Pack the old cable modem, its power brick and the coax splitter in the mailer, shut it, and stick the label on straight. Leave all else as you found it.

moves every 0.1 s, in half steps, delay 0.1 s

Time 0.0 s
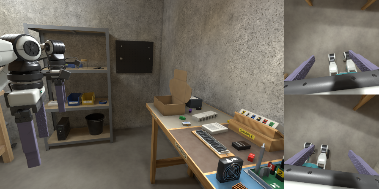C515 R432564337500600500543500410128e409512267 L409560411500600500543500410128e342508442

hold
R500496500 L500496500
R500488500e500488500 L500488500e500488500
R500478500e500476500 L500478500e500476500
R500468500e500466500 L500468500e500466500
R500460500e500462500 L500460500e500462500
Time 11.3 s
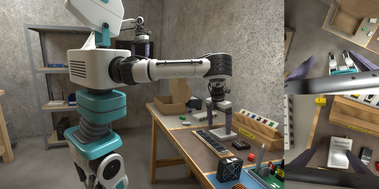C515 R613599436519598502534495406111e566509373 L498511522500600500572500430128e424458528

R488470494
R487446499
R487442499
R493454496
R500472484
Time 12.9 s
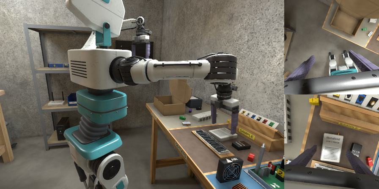C515 R613595427516598506534500406111e562510363 L498511522500600500572500430128e425458528

R506540501e507516511
R507532503e504512507
R504518501e504506507
Re500498502
hold
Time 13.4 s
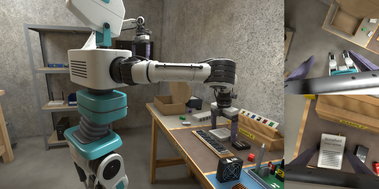C515 R615604427516598506534500406111e563512365 L498511522500600500572500430128e425458528

hold
R500500500500500500466
hold
hold
hold
hold
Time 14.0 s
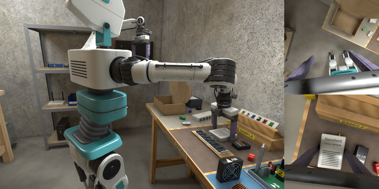C515 R615604427516598506534500406085e563512365 L498511522500600500572500430128e425458528

hold
R500496500
R498474500
R495448505500500500490
R472442521
R448448539500502500500
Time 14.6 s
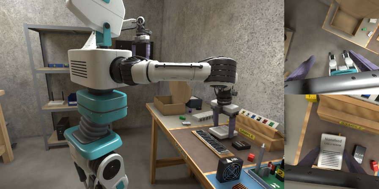C515 R614597428516598506534500406085e563511363 L498511522500600500572500430128e425458528

R432458551500504500500
R422468560500504502500
R418472562500504502500
R420474560500504500500e511474537
R420474562500504500500e512472544
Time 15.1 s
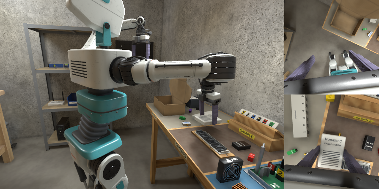C515 R593587443517598505531500405085e565506369 L498511522500600500572500430128e425458528

R420474564e514480550
R423476567500502502500e513476565
R428476570500502502500
R431476576500502502500
R437478581
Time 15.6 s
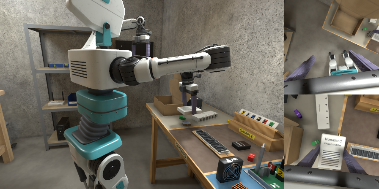C515 R572580462517598504528499404085e568500388 L498511522500600500572500430128e425458528

R444480585
R451482590e490478597
R458484594502500500500e484480596
R466486598e478490598
R470490600e473498595
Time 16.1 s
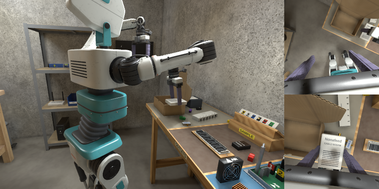C515 R558575487517599504527499404085e565495415 L498511522500600500572500430128e425458528

R477492602e467504594
R483498603502500500500e462512591
R491504603502502500500e455516589
R499508603502504500500
R505512601
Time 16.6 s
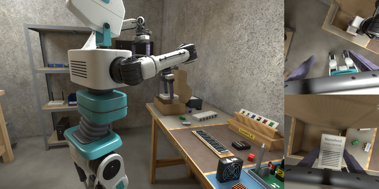C515 R553575515516599504526499403085e552499442 L498511522500600500572500430128e425458528

R509514590501504498500
R511512571
R509506539503502497500
R507502511
hold
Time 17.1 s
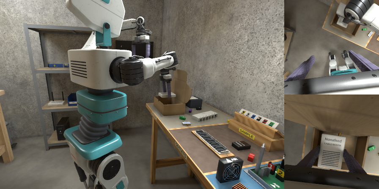C515 R554578534517599504523500403085e540505456 L498511522500600500572500430128e425458528

hold
hold
hold
R502526500
R500554500
